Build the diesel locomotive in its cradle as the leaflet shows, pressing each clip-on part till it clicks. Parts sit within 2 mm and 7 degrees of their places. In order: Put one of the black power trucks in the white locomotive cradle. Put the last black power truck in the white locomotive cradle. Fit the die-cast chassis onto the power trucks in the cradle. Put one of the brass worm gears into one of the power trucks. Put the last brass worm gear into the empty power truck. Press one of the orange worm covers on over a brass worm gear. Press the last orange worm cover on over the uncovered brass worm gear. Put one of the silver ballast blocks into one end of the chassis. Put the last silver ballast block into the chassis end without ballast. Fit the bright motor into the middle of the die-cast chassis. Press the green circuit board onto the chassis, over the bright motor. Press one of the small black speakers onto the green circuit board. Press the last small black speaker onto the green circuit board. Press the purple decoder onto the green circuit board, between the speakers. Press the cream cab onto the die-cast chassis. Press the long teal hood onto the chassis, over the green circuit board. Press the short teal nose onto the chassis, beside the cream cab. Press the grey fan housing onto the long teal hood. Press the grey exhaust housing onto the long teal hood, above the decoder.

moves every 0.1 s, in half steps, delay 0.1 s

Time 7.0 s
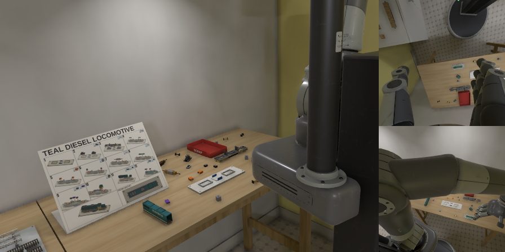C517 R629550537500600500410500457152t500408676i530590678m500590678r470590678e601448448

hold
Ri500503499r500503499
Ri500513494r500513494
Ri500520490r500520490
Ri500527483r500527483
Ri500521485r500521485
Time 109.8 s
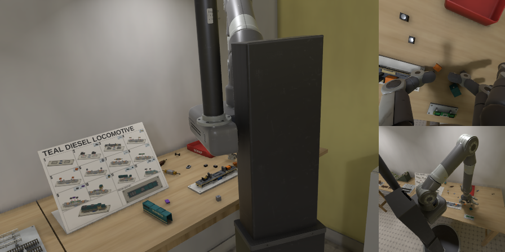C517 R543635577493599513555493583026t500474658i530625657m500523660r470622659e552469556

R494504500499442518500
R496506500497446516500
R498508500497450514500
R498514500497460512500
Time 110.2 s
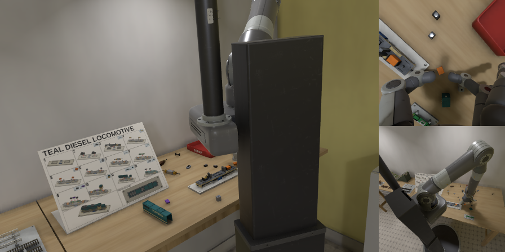C517 R541636576478597505513498599026t500474658i530625657m500524660r470622659e578474552

R498520500497474510500
R498522500498486506500
hold
hold
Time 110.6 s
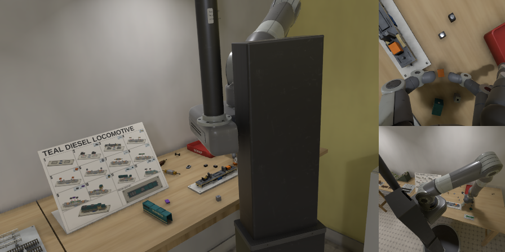C517 R541640576471596498490499600026t500474658i530625657m500524660r470622659e591484550

R500500500
hold
R500504500t500505500m500495500r500503498
R498512500
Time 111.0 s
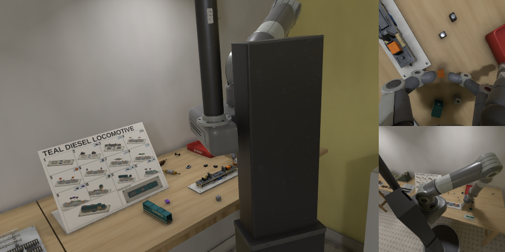C517 R541640576471596498490500600026t500474658i530625657m500524660r470622659e592484550

R498516500m500495500
R500514500t500503500m500495500
R500510500t500503500m500495500
Rt500503500m500495500
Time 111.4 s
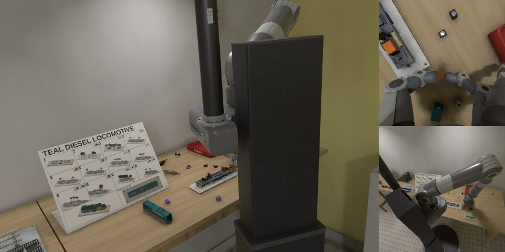C517 R541643576471596497490500600016t500479658i530625657m500518660r470624657e591486552

Rt500504500m500495500
Rt500499500m500499500
Rt500501499i500497502m500496498r500498502
Rt500502498i500494506m500496497r500494505
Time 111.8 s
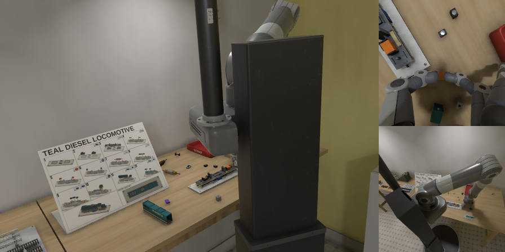C517 R541644576471596498490500600010t500481658i530625657m500514661r470625657e591487552

Rt500504498i500494505m500495497r500493506
Ri500493505m500496498r500493506
R500502498498500500500i500493505r500492506
Ri500493505m500495498r500492506
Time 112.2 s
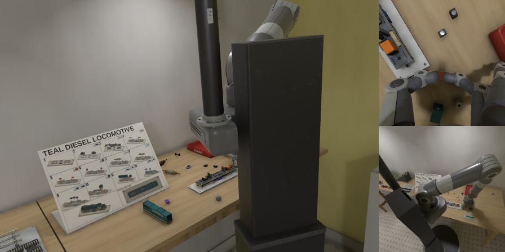C517 R541644576471596498490499600009t500481658i530618663m500513659r470622659e591487552

Rt500504498i500494504m500494497
R498498496t500505498i500493505m500493497r500492506
R496486494496496500500i500493505m500492496
R487472485496492498500t500506497i500492505m500491496r500492506
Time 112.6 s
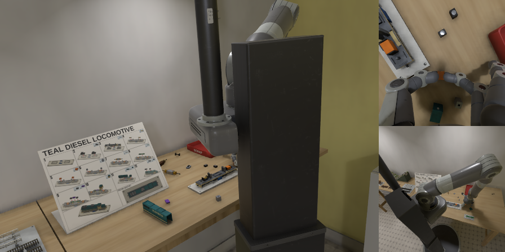C517 R541643576471596498490499600009t500481658i530610668m500513660r470619661e590486552

R472462470496484498500i500492504r500492505
R453460451496478496500t500504498i500494503m500494498r500492505
R436462432499474492500i500496502m500495498r500492505
R429468423501472492500i500499501r500493504
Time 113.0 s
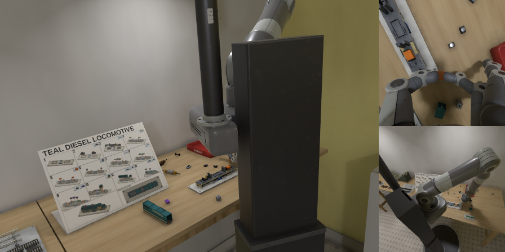C517 R535636569474596493479501598009t500481658i530600673m500513660r470609668e584478551

R433476427503476492500t500503498r500493504
R440480434502478494500i500501499r500496502
R444484438502480494500i500501499r500499501
R450490440500482494500i500502499
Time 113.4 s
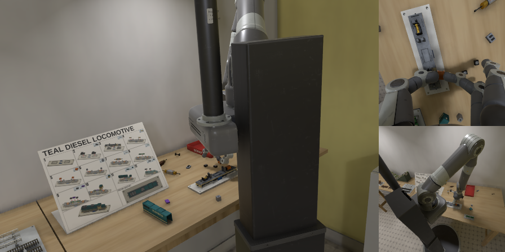C517 R520630553480598491461501592009t500481658i530599674m500513660r470601673e558467553

R450492442500482496500i500502499
R452494443502480496500r500501500
R456502443504480496500e375492475
R458510445504480496500e385504476
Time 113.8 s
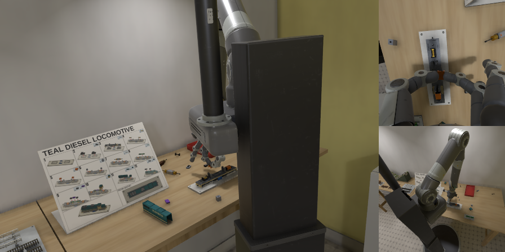C517 R510628540485598490448501585009t500481658i530601673m500513660r470602673e532462550

R473518458504484496500e413516486
R488522477504490496500i500501500r500501499e440522496
R497516490e470516500
R500506498500498500500e490506499
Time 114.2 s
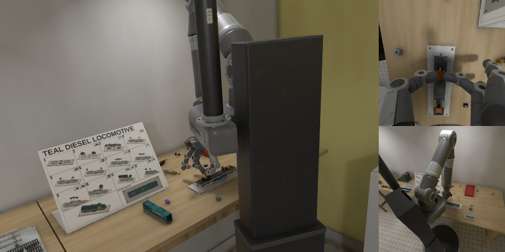C517 R503632531489599492438500579009t500481658i530602673m500513660r470603673e513465547

hold
hold
hold
hold
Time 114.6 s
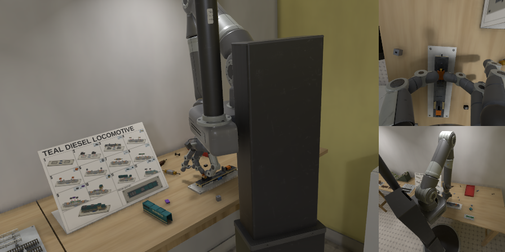C517 R503632531489599492438500578009t500481658i530603673m500513660r470604672e511466547

R498500500
hold
R498500500
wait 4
R502502500502502502500
R502504500
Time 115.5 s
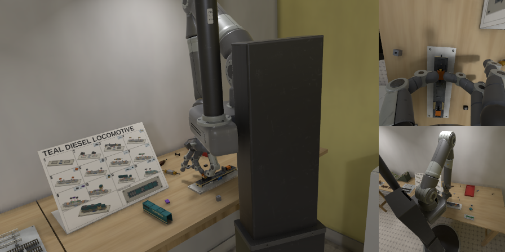C517 R503632531489599492438500578009t500481658i530603673m500513660r470604672e511466547

R500506498500500500500
R498506498
R496504496
R498504498494500506500
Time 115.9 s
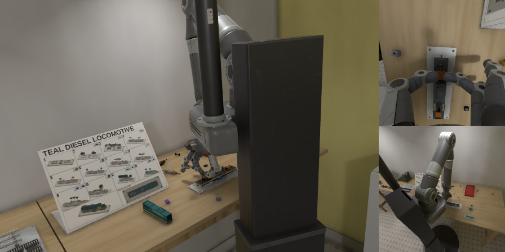C517 R503634530488599492438499579009t500481658i530603673m500513660r470604672e510467548

R502504500489500513500
R504508504487500517500t500504498i500499500m500494497r500498501
R504510504489500517500i500498501m500493496r500495502
R502512502493500512500t500505498i500496502m500492496r500494503
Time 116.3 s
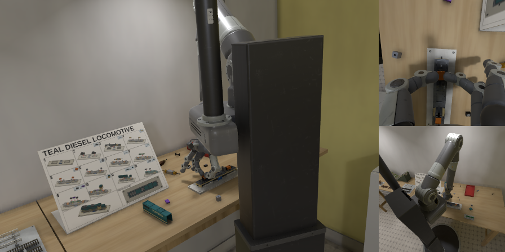C517 R503635530481597486438500579009t500481658i530602673m500513660r470603672e525470555

R502514500i500495502m500491495r500495503
R500514500t500506497r500496502
R500518500i500496501m500490495
R500518502i500498501m500490496r500498501
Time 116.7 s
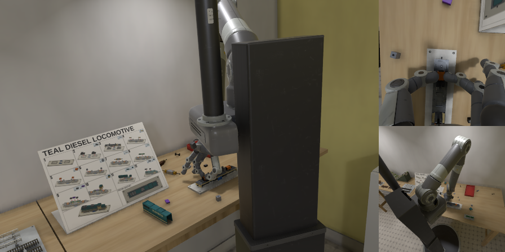C517 R503636530476596483438499578009t500481657i530597675m500514659r470597675e534474559

R500514502
R500508502
R500500502
R500500502
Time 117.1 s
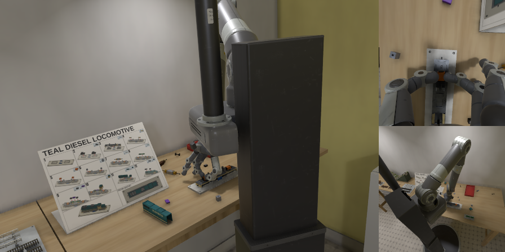C517 R503637530476596483438499578009t500481657i530595676m500514659r470595676e534474559

R500502500
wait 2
R500500500t500503499m500495498
Rt500500499m500499500
R500498500t500498500m500502500
Rt500497500m500503500
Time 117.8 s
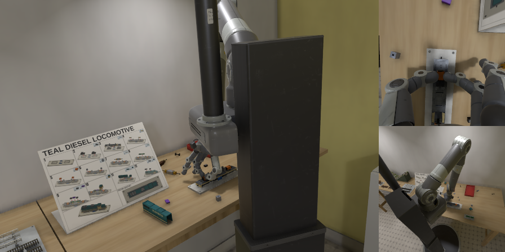C517 R503636531476596483438499579009t500481658i530595676m500513660r470595676e534474559

R500496498t500496500m500505500
R500494500t500494500i500514492m500509500r500514492
R504486502498504498500t500496500i500517491r500517491
R508480507498510498500i500517490r500517490
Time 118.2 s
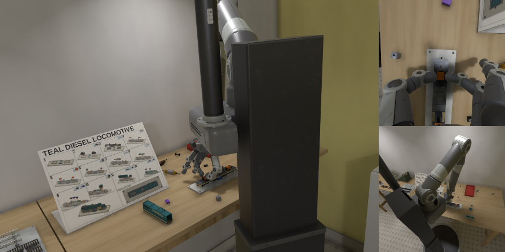C517 R503635531476596483438499579018t500477658i530598675m500518660r470598675e535473558

R519478517496522498500i500515490r500516489
R532480528494536496500i500513490r500512491
R545484543496552494500m500501500r500509493
R551488550497562492500i500505496
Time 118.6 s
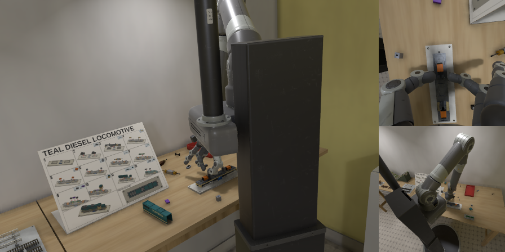C517 R507631534476596484452503588025t500474657i530619661m500523660r470620661e544468556

R554494556499568492500r500502498
R556500560501570492500i500501499r500502498
R558504562501572490500r500503497
R558506562499572490500
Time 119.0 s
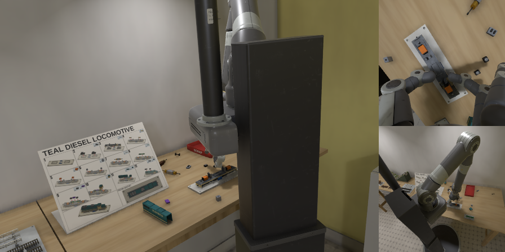C517 R519629547477597495502505600026t500474658i530624657m500524660r470622659e554465553

R554508560499570490500
R556510562499570488500
R554512562497570490500
R554514560497570490500
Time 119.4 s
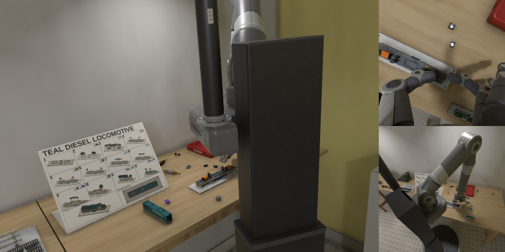C517 R532631561485599504555505583026t500474658i530624657m500524660r470622659e556465552

R558514560495572490500
R556514562495572492500
R554514562493568491500
R552514560492566493500
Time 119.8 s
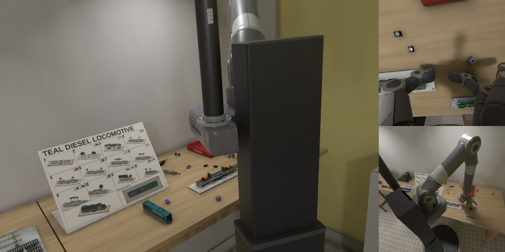C517 R544634574494600506591503541026t500474658i530624657m500524660r470622659e554468555

R544512553494558494500r500504496
R539510543494548496500
R526510528496534498500
R517510519498520498500
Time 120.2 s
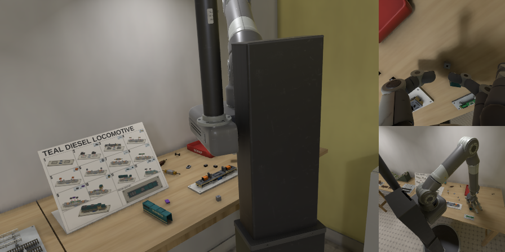C517 R555637586499600501600501497026t500474658i530624657m500524660r470622659e548473559

hold
R502502502500502500500
hold
hold
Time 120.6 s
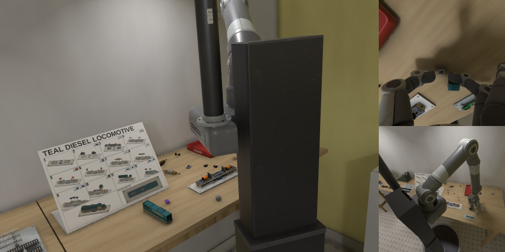C517 R557638588500600500599500487026t500474658i530624657m500524660r470622659e547475560

R500508498t500504500m500496500r500502498
R500516498t500505500m500495500
R502516500
R502512500t500503500m500495500r500503497
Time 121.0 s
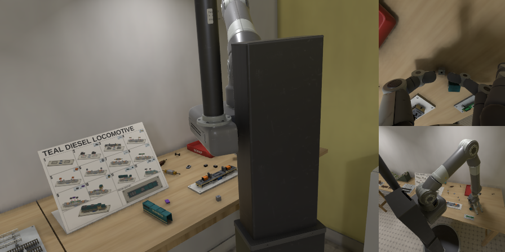C517 R557640588500600500599500487021t500477658i530624657m500521660r470621660e547476561

R500506500t500503500m500495500
Rt500503500m500495500
Rt500504500m500495500
Rt500504500m500495500
